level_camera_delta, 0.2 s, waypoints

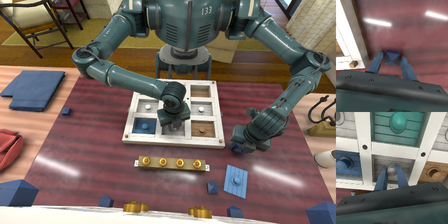R 12 555 282, 1 100 0, 96 0 28, 22. L 265 575 199, 0 100 0, 93 0 -38, 47. Base. Camera 599, -2 84 54, 100 2 0

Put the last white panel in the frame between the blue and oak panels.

R500508500501500500478 L500508500500502500500 B500500500
